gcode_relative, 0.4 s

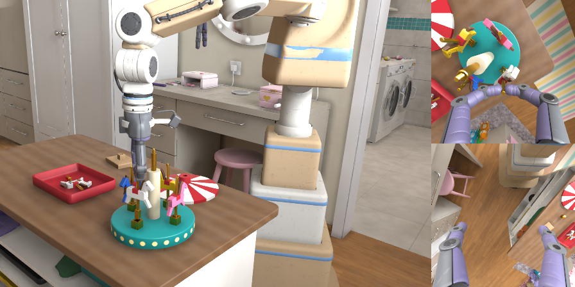R 364 -186 1093, 0 0 -100, 0 100 0, 126, tips 0 -74 146, 0 74 147. L 351 580 853, 0 0 -100, -43 90 0, 3, tips 0 10 129, 0 -9 130. Base. Camera 96 1317 1177, 12 -95 -30, -99 -14 5

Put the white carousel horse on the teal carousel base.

T2 G91 G1 X0.0 Y0.7 Z-4.1 A0.0 B0.0 C0.0 S0.0
